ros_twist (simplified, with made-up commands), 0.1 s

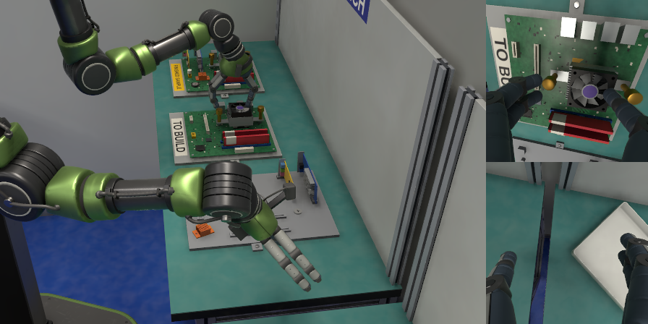R 697 -105 167, 60 13 -79, 52 -82 26, 126, tips 0 -75 146, 12 74 147, -12 74 147. L 386 532 83, -14 -4 -99, 89 43 -14, 77, tips 0 56 145, 12 -39 146, -12 -39 147. Base. Camera 806 -868 920, -21 79 -58, 96 27 2

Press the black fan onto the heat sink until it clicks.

right_twist: {linear: {x: 0.000, y: 0.000, z: 0.000}, angular: {x: 0.00, y: 0.00, z: 0.00}}
right_gripper: {position: 0.126}
right_thumb: {thumb_x: 0.000, thumb_y: 0.000, thumb_z: 0.000}
right_index: {index_x: 0.000, index_y: 0.000, index_z: 0.000}
right_middle: {middle_x: 0.000, middle_y: 0.000, middle_z: 0.000}
left_twist: {linear: {x: -0.001, y: -0.007, z: -0.012}, angular: {x: -0.02, y: 0.01, z: -0.01}}
left_gripper: {position: 0.061}
left_thumb: {thumb_x: 0.000, thumb_y: -0.032, thumb_z: -0.006}
left_index: {index_x: 0.000, index_y: 0.000, index_z: 0.000}
left_middle: {middle_x: 0.000, middle_y: 0.000, middle_z: 0.000}
cmd_vel: {linear: {x: 0.000, y: 0.000}, angular: {z: 0.00}}
